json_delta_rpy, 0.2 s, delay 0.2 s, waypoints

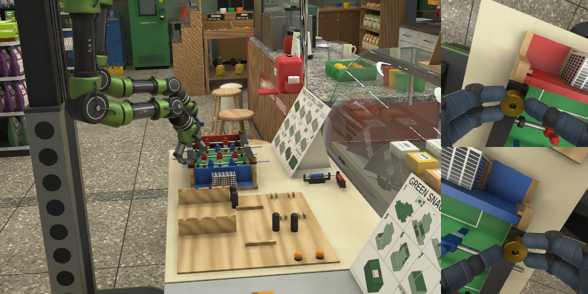R 357 16 892, 0 0 -100, -87 -50 0, 18, tips 0 -19 130, 12 16 131, -12 16 131. L 357 377 891, 0 0 -100, 97 24 0, 18, tips 0 18 130, 12 -17 131, -12 -17 131. Base. Camera 340 -1879 1559, 6 95 -31, 100 -8 -4

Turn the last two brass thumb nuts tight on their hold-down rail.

{"right": {"position": {"x": 0.0, "y": -0.4, "z": -0.1}, "rotation": {"roll": -0.2, "pitch": 0.5, "yaw": -42.6}, "grip": 0.01, "thumb": {"thumb_x": 0.0, "thumb_y": 8.0, "thumb_z": -4.0}, "index": {"index_x": 0.0, "index_y": -3.6, "index_z": -2.1}, "middle": {"middle_x": 0.0, "middle_y": -3.6, "middle_z": -2.2}}, "left": {"position": {"x": -0.1, "y": 0.2, "z": -1.0}, "rotation": {"roll": -0.1, "pitch": 0.2, "yaw": -42.9}, "grip": 0.01, "thumb": {"thumb_x": 0.0, "thumb_y": -6.1, "thumb_z": -4.1}, "index": {"index_x": 0.0, "index_y": 4.0, "index_z": -3.0}, "middle": {"middle_x": 0.0, "middle_y": 5.2, "middle_z": -2.4}}, "base": {"forward": 0.1, "left": 0.0, "turn_left": 0.0}}
